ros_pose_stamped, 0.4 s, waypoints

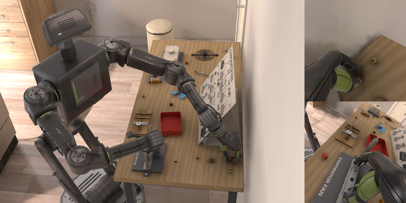R 403 28 902, -18 -10 -98, -47 88 -1, 80, tips 15 -1 124, 24 94 125, 6 94 125, -10 40 66, -21 39 60. L 701 212 878, 0 -1 -100, -95 -31 0, 7, tips 15 -37 124, 23 -61 125, 6 -58 125, -10 -41 58, -22 -40 53. Base. Camera 1207 -816 2193, -51 56 -65, 78 62 -7
right_pose: {position: {x: 0.4031, y: 0.0284, z: 0.9020}, orientation: {x: 0.241, y: -0.965, z: 0.028, w: 0.099}}
right_gripper: {position: 0.0802}
right_thumb: {thumb_x: 0.0151, thumb_y: -0.0009, thumb_z: 0.1241}
right_index: {index_x: 0.0240, index_y: 0.0944, index_z: 0.1253}
right_middle: {middle_x: 0.0063, middle_y: 0.0944, middle_z: 0.1254}
right_ring: {ring_x: -0.0098, ring_y: 0.0400, ring_z: 0.0660}
right_little: {little_x: -0.0214, little_y: 0.0388, little_z: 0.0596}
left_pose: {position: {x: 0.7009, y: 0.2121, z: 0.8780}, orientation: {x: 0.808, y: -0.589, z: 0.003, w: 0.003}}
left_gripper: {position: 0.0074}
left_thumb: {thumb_x: 0.0154, thumb_y: -0.0369, thumb_z: 0.1241}
left_index: {index_x: 0.0233, index_y: -0.0610, index_z: 0.1252}
left_middle: {middle_x: 0.0060, middle_y: -0.0577, middle_z: 0.1251}
left_ring: {ring_x: -0.0099, ring_y: -0.0407, ring_z: 0.0582}
left_little: {little_x: -0.0217, little_y: -0.0405, little_z: 0.0527}
base: {forward: 0.0000, left: 0.0000, turn_left: 0.000}

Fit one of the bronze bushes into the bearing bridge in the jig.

right_pose: {position: {x: 0.4031, y: 0.0284, z: 0.9620}, orientation: {x: 0.242, y: -0.966, z: 0.025, w: 0.092}}
right_gripper: {position: 0.0810}
right_thumb: {thumb_x: 0.0148, thumb_y: -0.0013, thumb_z: 0.1241}
right_index: {index_x: 0.0240, index_y: 0.0950, index_z: 0.1252}
right_middle: {middle_x: 0.0062, middle_y: 0.0946, middle_z: 0.1254}
right_ring: {ring_x: -0.0098, ring_y: 0.0400, ring_z: 0.0661}
right_little: {little_x: -0.0211, little_y: 0.0388, little_z: 0.0596}
left_pose: {position: {x: 0.7016, y: 0.2121, z: 0.8784}, orientation: {x: 0.808, y: -0.589, z: 0.001, w: -0.001}}
left_gripper: {position: 0.0000}
left_thumb: {thumb_x: 0.0154, thumb_y: -0.0450, thumb_z: 0.1221}
left_index: {index_x: 0.0228, index_y: -0.0574, index_z: 0.1243}
left_middle: {middle_x: 0.0058, middle_y: -0.0542, middle_z: 0.1239}
left_ring: {ring_x: -0.0099, ring_y: -0.0415, ring_z: 0.0567}
left_little: {little_x: -0.0216, little_y: -0.0415, little_z: 0.0507}
base: {forward: -0.0001, left: 0.0003, turn_left: 0.000}
